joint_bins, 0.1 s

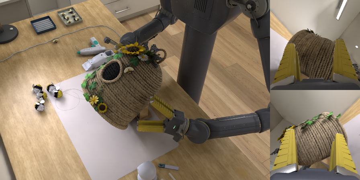R joints -27 9 -3 124 -64 27 -47, 412 -151 185, 84 47 27, 37 -14 -92, 110. L joints 1 38 -33 106 -5 33 -82, 503 140 183, 60 -72 33, -39 10 92, 110. Camera 1000 628 1089, -45 -49 -75, -74 68 0

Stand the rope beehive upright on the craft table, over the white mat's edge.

129 127 126 127 127 126 129 255 128 126 127 129 128 126 128 255
